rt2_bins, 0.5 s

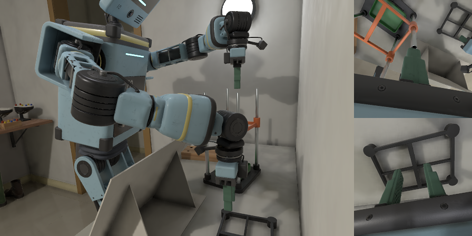R 500 -324 839, 0 0 -100, 14 99 0, 36. L 523 -61 1127, -1 -1 -100, 2 -100 1, 0. Base. Camera 517 -867 1176, -26 95 -19, 97 25 -6

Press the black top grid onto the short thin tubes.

0 137 126 99 128 128 128 172 138 159 139 128 128 128 255 128 128 128
